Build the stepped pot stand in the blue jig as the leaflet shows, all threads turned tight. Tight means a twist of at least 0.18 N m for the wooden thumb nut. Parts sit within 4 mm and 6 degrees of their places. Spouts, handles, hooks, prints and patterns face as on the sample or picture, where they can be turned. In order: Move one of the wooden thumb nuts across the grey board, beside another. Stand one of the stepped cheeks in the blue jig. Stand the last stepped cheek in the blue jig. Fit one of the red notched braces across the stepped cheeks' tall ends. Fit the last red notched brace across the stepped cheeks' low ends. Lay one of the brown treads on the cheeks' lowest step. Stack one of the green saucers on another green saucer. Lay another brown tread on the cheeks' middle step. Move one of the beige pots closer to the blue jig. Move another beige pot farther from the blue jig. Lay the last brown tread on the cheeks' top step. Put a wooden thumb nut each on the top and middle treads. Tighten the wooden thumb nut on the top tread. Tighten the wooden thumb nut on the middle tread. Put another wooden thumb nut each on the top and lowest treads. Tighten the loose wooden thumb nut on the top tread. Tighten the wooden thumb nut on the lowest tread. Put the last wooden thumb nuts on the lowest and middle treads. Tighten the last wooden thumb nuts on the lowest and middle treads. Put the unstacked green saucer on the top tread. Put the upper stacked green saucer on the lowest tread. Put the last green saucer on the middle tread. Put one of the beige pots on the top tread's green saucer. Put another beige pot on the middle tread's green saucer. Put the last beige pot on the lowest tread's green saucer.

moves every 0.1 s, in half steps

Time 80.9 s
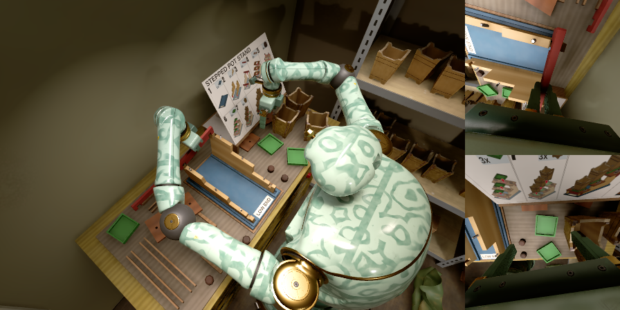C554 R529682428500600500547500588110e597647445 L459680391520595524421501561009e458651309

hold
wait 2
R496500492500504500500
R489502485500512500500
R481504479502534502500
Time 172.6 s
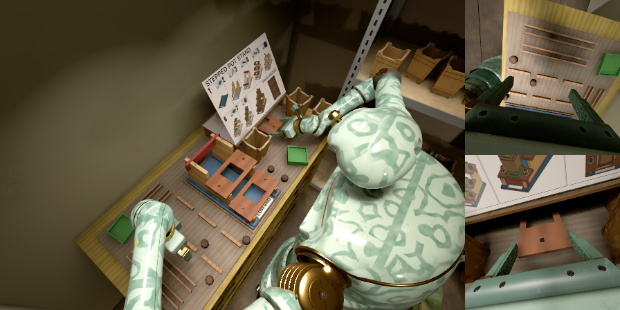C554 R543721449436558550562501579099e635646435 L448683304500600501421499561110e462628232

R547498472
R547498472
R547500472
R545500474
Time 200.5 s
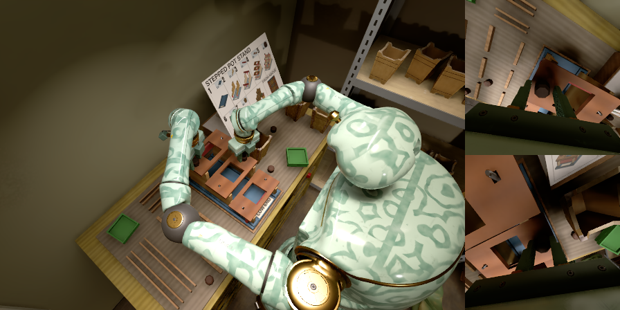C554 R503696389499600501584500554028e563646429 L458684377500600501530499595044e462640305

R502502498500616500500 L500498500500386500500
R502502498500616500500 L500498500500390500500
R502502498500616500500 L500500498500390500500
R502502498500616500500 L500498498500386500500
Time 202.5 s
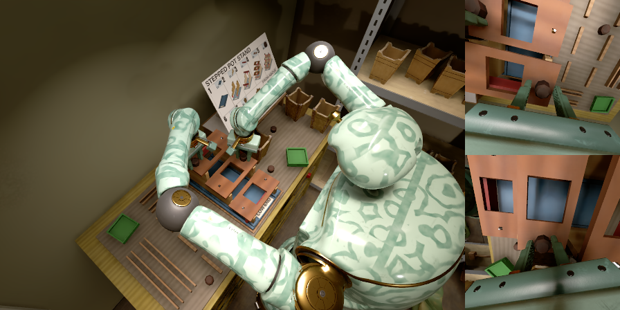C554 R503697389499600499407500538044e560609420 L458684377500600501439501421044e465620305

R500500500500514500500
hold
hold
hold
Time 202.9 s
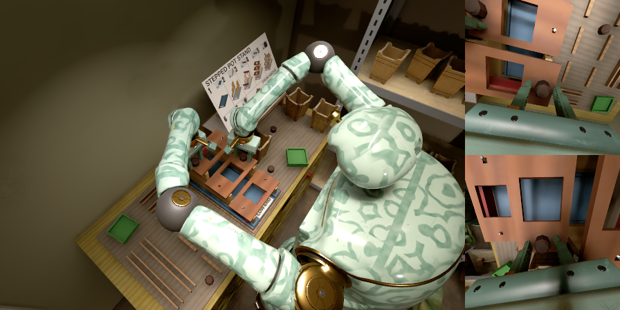C554 R503697389499600499410500544043e560609420 L458683377500600501439501421044e465620305

R502498498500470500500 L500498498502500500477
R502498498500438500500
R502500500500412500500
R500500500500398500500 L502498500500504500500
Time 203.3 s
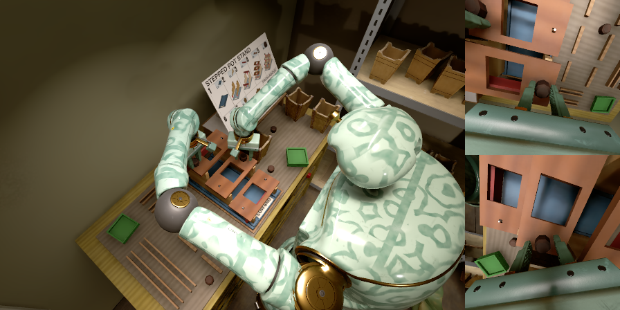C554 R503697389500600499401500516043e561613422 L458683377500600501439501421029e465620304

R502500500500390500500 L502498500500528500500
R502500498500388502500 L502498500500558500500
R502500498500388500500 L502498498500584500500
R500498500500388500500 L502498500500600500500
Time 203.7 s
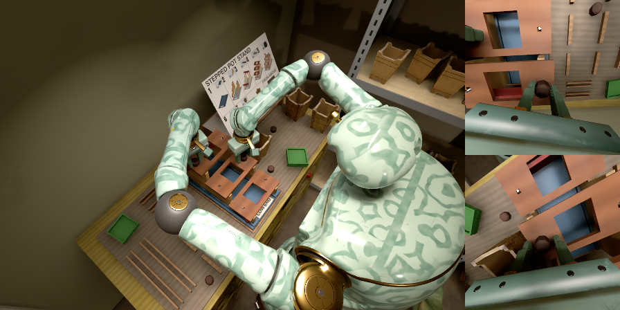C554 R503697389500600499420500440043e562621426 L458684377500600501419501441029e464623304

R500498500500390500500 L502498500500608500500
R502500498500390500500 L502498500500610500500
R502500498500390500500 L502498498500610500500
R502500500500388500500 L500498498500610500500
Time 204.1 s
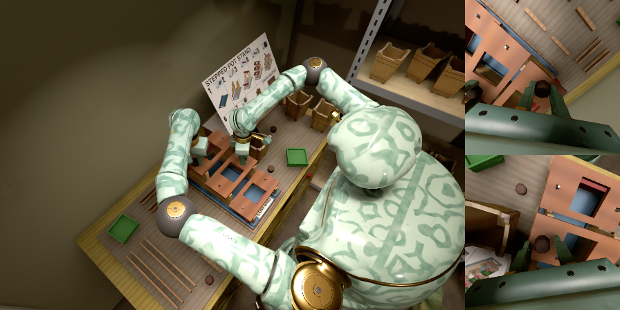C554 R503697389501600500498500400043e562628427 L458684377500600501403500525029e463630304

R502500500500388502500 L500498498500610498500
R500500498500390502500 L500498498500608500500
R500500498500390500500 L502498498500608500500
R500500500500388500500 L502498498500610500500
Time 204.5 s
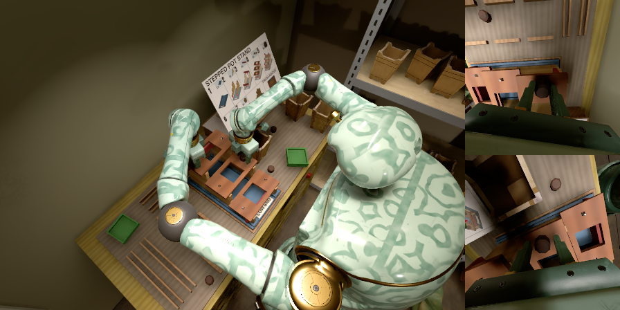C554 R503697389500600501571500430043e563635428 L458684377500600501450499587029e462636304

R502498500500388500500 L502498500500612500500
R502498498500388502500 L502498500500610500500
R500500498500388502500 L502498498500610500500
R500500498502390500500 L502498498500608500500
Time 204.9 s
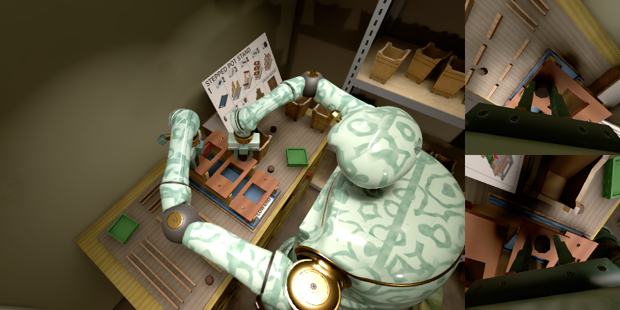C554 R503697389499600501600501505043e563642429 L458684376500600501529499596029e463642305

R500500498502392500500 L502498498500608500500
R502498498500390500500 L502498498500610500500
R502498500500388500500e502540496 L502498498498610500500
R502500500500388500500 L502498498498610500500
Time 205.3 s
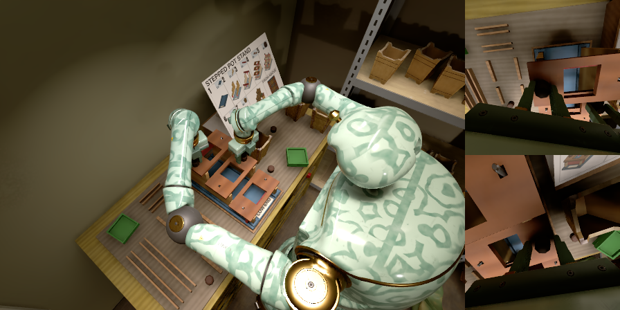C554 R502697389499600501565500576043e563649428 L458684376500600501589500546029e464648306

R502500498500390500500 L500498498500608500500
R500498498500390500500 L500498498500610500500
R500500498500390500500 L502498498500608500500
R502500498500388500500 L502498500500606500500
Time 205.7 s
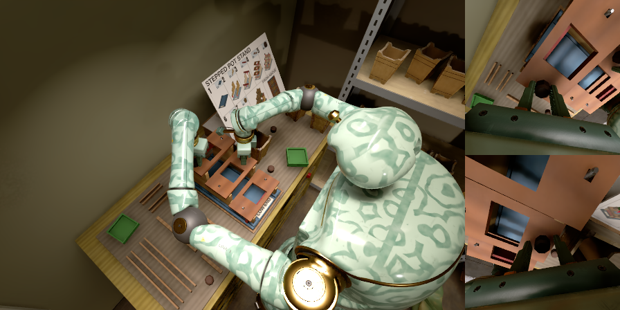C554 R502697389499600501501499600043e563656426 L458684376500600501598500478029e466653308

R502500498500388502500e501540486 L502498500500590500500
R502500498500388502500 L502498500500568500514
R500500498500390500500 L500498498500536500500
R500498498500392500500e493532484 L502498498500514500500
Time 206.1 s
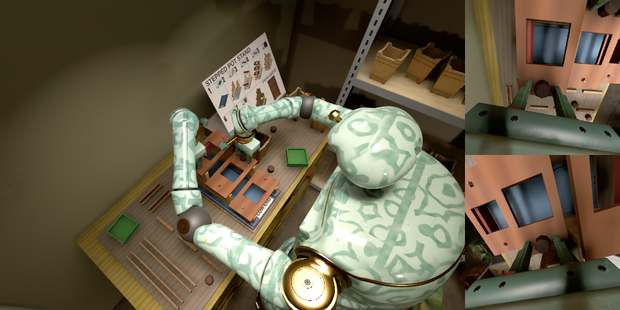C554 R503697389499600500421499561043e563664424 L458684376500600501568500427043e468656309

R500498500500410500500
R502500500500434500500
R502500500500462500500 L500498500
hold
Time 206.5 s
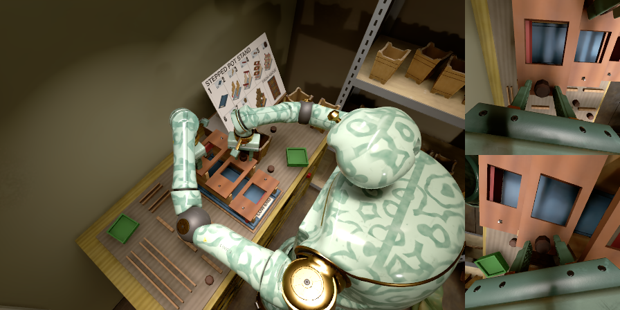C554 R503697389499600499401499516043e563668421 L458684376500600501567500426043e467656309

hold
hold
hold
R500498500502500500477 L502498500500470500500
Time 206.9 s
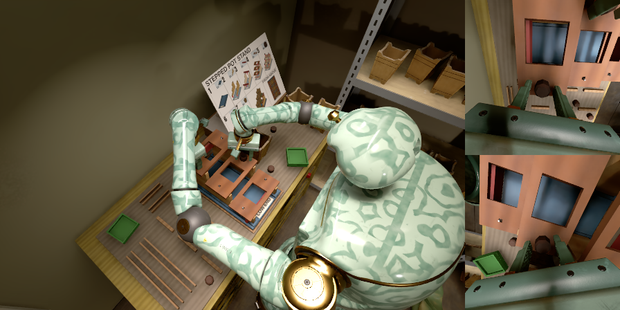C554 R503697389499600499401499514043e563668421 L458684376501600501569500427043e467656309

R500498500504500500500 L502498500500438500500
R502498500 L500498498500414500500
R502498500502506500500 L500500498500400500500
R502498500500530500500 L500498498500392500500
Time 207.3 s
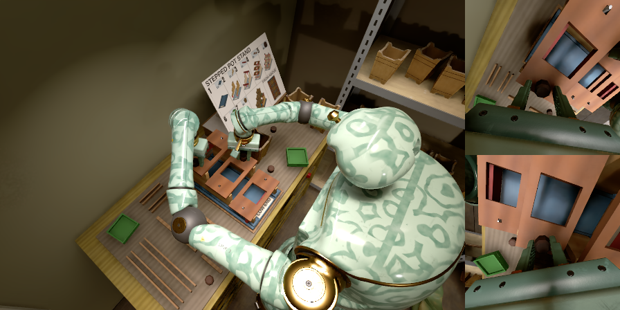C554 R503697389499600501402499518029e562668422 L458684376500600501599500485043e465652307

R502498500500558500500 L502498500500392500500
R502498500500586500500e501476510 L502498500500392500500
R500498500500604500500 L502500500500390500500
R502498500500610500500 L500498498500392500500
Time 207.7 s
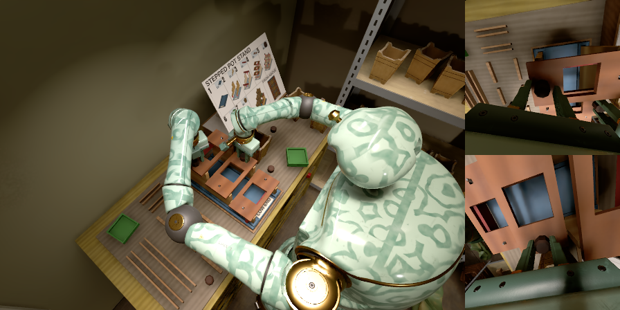C554 R503697389499600501426499567029e563663424 L458684377500600500585500552043e463645306

R502498500500610500500 L500498498500392500500e494480494
R502498500500612500500 L500498498500390500500
R500498498500612500500e499468510 L502498500500390500500
R500498498500612500500 L502498500500392500500
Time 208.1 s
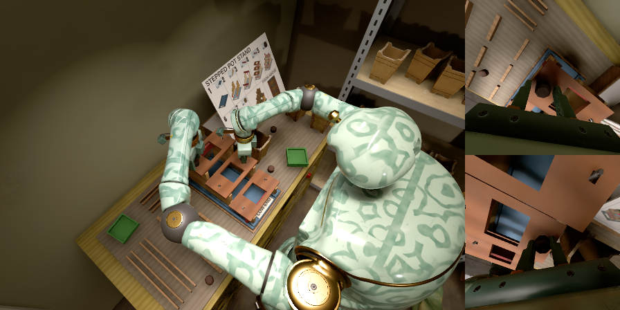C554 R503697389499600501507499600029e564656427 L458684377500600501513499599043e462640305

R500498498500612500500 L502498500500392500500
R502498498500612500500 L500498498500390500500
R502498498500610500500 L500498498500392500500
R500496498500610500500 L500498498500392500500
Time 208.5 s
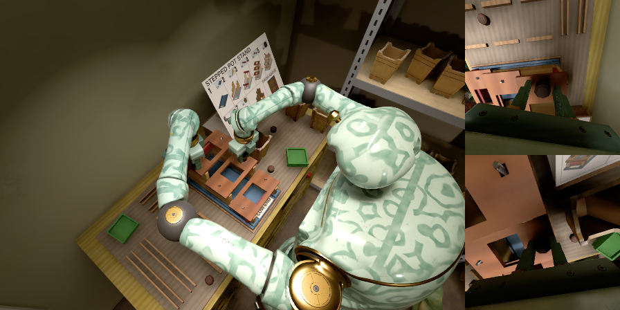C554 R503697389499600501578500563029e563648428 L458684377501600501438500578043e462634304

R500496498498612500500e498472502 L502498498500392500500
R500496498498612500500 L502498500500390500500
R500496498500612500500 L502498500500390500500
R500496498500614500500 L502498498500390500500
